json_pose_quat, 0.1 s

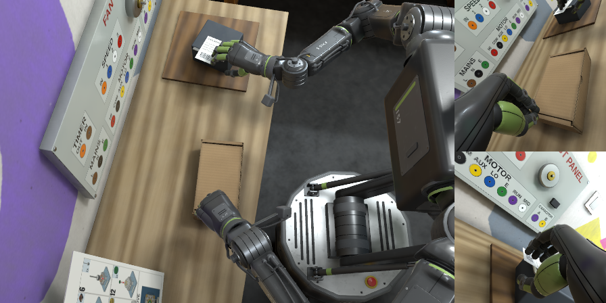R 494 -307 894, 58 -26 -77, 71 -30 64, 36, tips 15 22 124, 21 72 125, 4 72 125, -13 73 122, -27 74 110. L 484 124 928, 10 -14 -98, -59 79 -17, 0, tips 14 -41 123, 21 -51 125, 4 -49 125, -13 -51 122, -27 -53 109. Base. Camera 461 416 1973, 1 -39 -92, -100 -3 1
{"right": {"position": [0.494, -0.307, 0.894], "rotation": [0.285, 0.787, 0.517, 0.180], "gripper": 0.036, "thumb": [0.015, 0.022, 0.124], "index": [0.021, 0.072, 0.125], "middle": [0.004, 0.072, 0.125], "ring": [-0.013, 0.073, 0.122], "little": [-0.027, 0.074, 0.110]}, "left": {"position": [0.484, 0.124, 0.928], "rotation": [0.024, -0.315, 0.945, -0.084], "gripper": 0.000, "thumb": [0.014, -0.041, 0.123], "index": [0.021, -0.051, 0.125], "middle": [0.004, -0.049, 0.125], "ring": [-0.013, -0.051, 0.122], "little": [-0.027, -0.053, 0.109]}, "base": [0.000, 0.000, 0.000]}

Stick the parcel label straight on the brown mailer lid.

{"right": {"position": [0.496, -0.309, 0.894], "thumb": [0.015, 0.021, 0.124], "index": [0.021, 0.073, 0.125], "little": [-0.027, 0.075, 0.110]}, "left": {"position": [0.483, 0.123, 0.929], "thumb": [0.016, -0.044, 0.123], "index": [0.021, -0.049, 0.125], "middle": [0.004, -0.049, 0.124], "little": [-0.027, -0.052, 0.109]}}
